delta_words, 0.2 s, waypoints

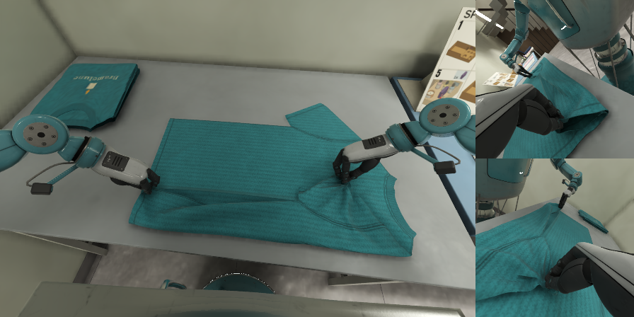R 285 461 250, -3 98 -17, -98 1 22, 0, tips 14 41 125, 21 47 124, 5 51 126. L -223 450 213, 8 100 6, -99 7 12, 0, tips 13 -43 124, 22 -47 125, 3 -46 125. Base. Head 3 56. Camera 494, 0 83 56, 100 0 0

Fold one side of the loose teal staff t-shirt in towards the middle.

R right 0t506538480i496478487m500485492 L left 4 up 3 away 2t507465480i496523487m502512492 B500500500 E501500
